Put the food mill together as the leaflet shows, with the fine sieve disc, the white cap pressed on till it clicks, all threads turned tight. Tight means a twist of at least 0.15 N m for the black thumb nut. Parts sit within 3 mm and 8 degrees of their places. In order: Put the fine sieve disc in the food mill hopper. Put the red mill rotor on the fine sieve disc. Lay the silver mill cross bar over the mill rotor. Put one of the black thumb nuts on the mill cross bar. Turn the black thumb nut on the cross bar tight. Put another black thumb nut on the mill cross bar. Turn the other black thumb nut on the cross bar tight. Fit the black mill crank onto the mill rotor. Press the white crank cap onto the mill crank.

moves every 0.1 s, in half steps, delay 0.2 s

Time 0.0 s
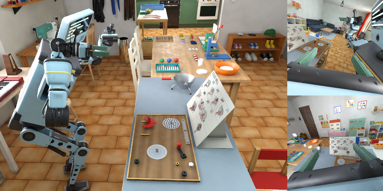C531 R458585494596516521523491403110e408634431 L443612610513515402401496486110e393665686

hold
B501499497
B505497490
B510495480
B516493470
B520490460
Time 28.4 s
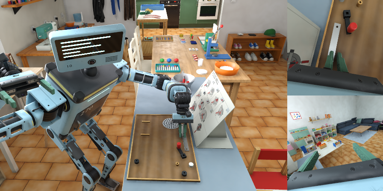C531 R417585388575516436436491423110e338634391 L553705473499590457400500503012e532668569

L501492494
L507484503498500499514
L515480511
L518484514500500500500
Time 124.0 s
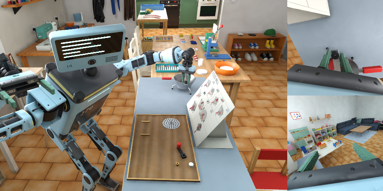C531 R417585388575516436436491423110e338634391 L576680591500600500403500523030e510646626

L500500500500390500500e501494503
L500500500501390498500
L500500500501392498500
L500500500500392500500
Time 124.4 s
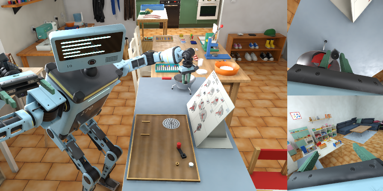C531 R418585388575516436436491423110e337634391 L576680591500600500418500443030e510645626

L500500500500392500500
L500500500500392500500
L500500500500392500500
L500500500500390500500
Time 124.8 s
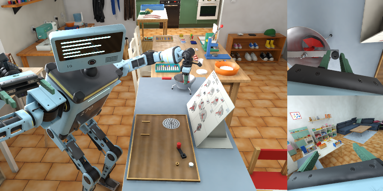C531 R418585388575516436436491423110e337634391 L576680591500600500487500401030e510645626

L500500500500390500500
L500500500500392500500
L500500500500392500500
L500500500500390500500
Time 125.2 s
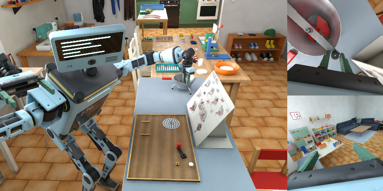C531 R418585388575516436436491423110e337634391 L576680591500600500565500424030e510646626

L500500500500392500500
L500500500500392500500e501494503
L500500500500390500500
L500500500500390500500
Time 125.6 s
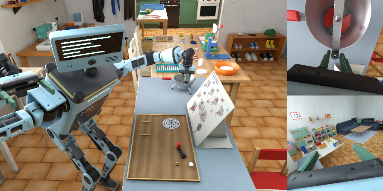C531 R418585388575516436436491423110e337634391 L576680591500600499599500486030e510646626

L500500500500400500500
L500500500500438500500
L500500500500478500500
hold
